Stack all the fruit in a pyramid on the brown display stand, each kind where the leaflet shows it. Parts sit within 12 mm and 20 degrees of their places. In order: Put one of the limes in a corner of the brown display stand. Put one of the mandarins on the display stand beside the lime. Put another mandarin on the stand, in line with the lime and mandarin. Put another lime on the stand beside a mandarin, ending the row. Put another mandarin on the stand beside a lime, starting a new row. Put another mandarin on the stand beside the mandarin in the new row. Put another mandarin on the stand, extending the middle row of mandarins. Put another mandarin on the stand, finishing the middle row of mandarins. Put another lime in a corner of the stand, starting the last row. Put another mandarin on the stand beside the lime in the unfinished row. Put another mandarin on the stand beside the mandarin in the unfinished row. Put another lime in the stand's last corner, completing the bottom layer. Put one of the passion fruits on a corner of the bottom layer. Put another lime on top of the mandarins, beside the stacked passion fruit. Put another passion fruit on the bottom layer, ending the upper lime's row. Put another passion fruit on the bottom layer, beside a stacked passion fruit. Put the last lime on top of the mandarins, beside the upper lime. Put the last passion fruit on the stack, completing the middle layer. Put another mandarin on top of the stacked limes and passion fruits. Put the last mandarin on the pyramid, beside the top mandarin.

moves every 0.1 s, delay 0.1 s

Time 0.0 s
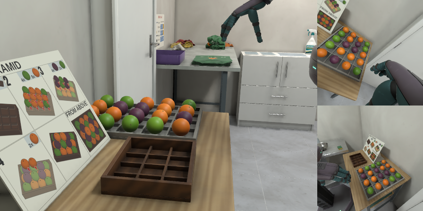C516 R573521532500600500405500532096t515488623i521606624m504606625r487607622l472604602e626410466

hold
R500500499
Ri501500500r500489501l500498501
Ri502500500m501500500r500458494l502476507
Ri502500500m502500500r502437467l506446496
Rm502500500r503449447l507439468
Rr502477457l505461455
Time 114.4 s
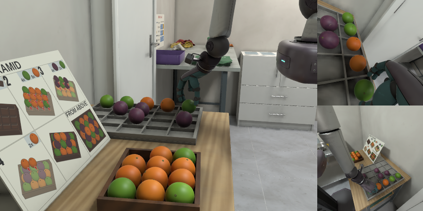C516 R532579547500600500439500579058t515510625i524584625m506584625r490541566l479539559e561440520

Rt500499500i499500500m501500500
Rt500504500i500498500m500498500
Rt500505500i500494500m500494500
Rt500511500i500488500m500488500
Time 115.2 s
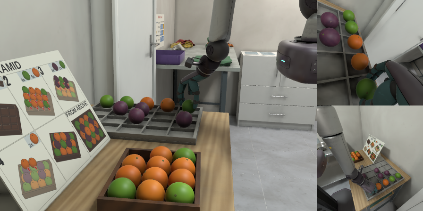C516 R532582547500600500439500579050t515514625i524579626m506579626r490541566l479539559e559443522

R501498500t500511499i499492499m500493499r500500497
R501492500m500492499r500500497l501501498
R501483500l501501498
R501471500m500494499r500500497l500501498
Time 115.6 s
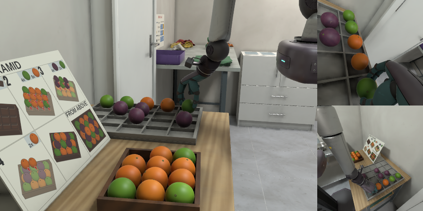C516 R532581547500600500439500579047t515516624i523578625m506579625r490540562l479540556e560442521

R501461499
R501458499t500512498i500495499m500495499r499500497l500500498
R501461499
R501473499i500495500r500501498l500501498
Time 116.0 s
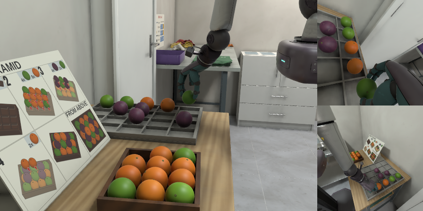C516 R532571547500600500439500579046t515516625i523578625m506578625r490540559l479541554e564433516

R501485499
hold
Rr499501499l500500499
hold
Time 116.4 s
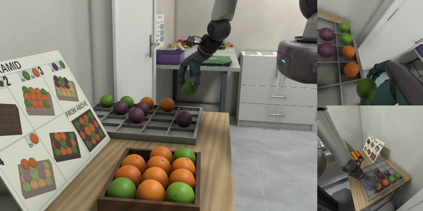C516 R532564547500600500439500579046t515517624i524578626m506578625r490541557l478542552e567428511

R501499500
hold
hold
R501499500
hold
R501499500
Rt501511498r500501499
R501499500
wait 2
R497499487
R492500473
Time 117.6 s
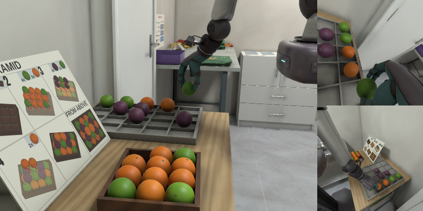C516 R532564547500600500439500579046t515517624i524578626m506578625r490543556l478541551e568428511

R485500455501500501500
R482501442502500501500e472499464
R479501435
R479501431502500501500
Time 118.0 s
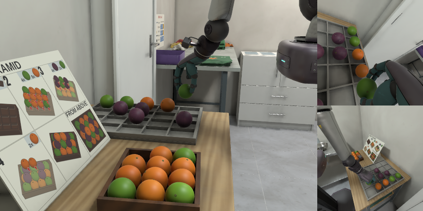C516 R527565533499600501439499579046t515517624i524578626m506578625r490543556l478541551e562427504

R478501430502500502500
R478501430503500502500
R478502430
R478502430502500502500
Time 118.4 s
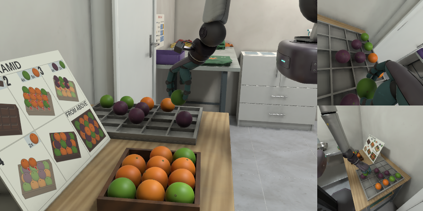C516 R520565512497600504439495579046t515517624i524578626m506578625r490543556l478541551e552428489

R478502430502500502500e485507450
R478501430502500502500e488508452
R478501431503500502500e490509455
R478501430t502511499
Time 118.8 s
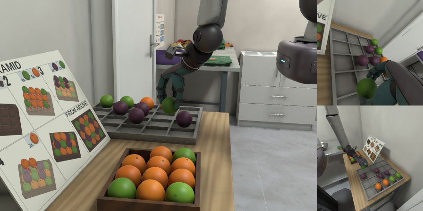C516 R512566489495600506439492579046t515517624i524578626m506578625r490543556l478541551e547429472

R478502430502500502500
R478502430502500502500
R478502431502500502500
R478502431502500502500
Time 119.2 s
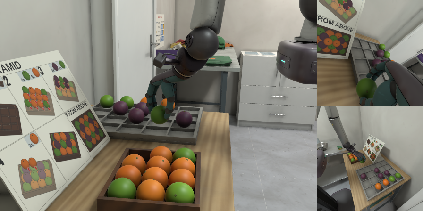C516 R504567467493599509439489579046t516516624i524578626m506578625r490543556l478541551e544433459

R478503432
R478505433502500502500
R480511438
R483517446
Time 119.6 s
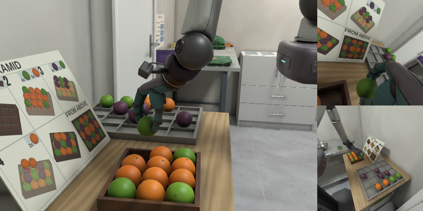C516 R496568446491599512440486578046t516516624i524578626m506578625r490543556l478541551e541439448

R489525463
R494528479
R498526492t499511498
R500521498t500508499i499496499m500496499
